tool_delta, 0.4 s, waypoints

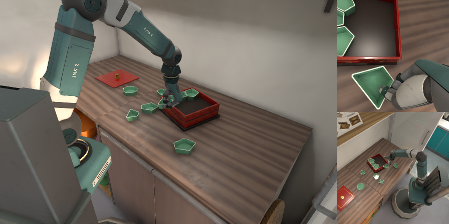R -14 501 797, -59 80 12, 79 60 -15, 0, tips 34 51 119, 21 50 122, 5 40 64. Base. Camera 640, 1 56 83, 100 -1 0

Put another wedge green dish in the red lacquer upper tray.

R562544467500455439500t493510496i499494497m500500500 B500500500
